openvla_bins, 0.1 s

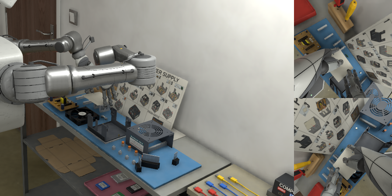R -225 -78 1891, -49 5 87, 43 88 19, 59, tips 26 89 116, 37 158 100, 6 170 105, -25 160 101. L -222 -76 1888, 66 69 -29, 19 -54 -82, 58, tips 26 -88 116, 37 -155 104, 6 -169 106, -25 -160 101. Base. Camera 922, 9 -91 -41

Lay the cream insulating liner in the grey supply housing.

134 133 117 128 128 128 142 128 128 128 128 128 128 128 128 128 128 128 128 134 133 117 128 128 128 140 128 128 128 128 128 128 128 128 128 128 128 128 128 128 128
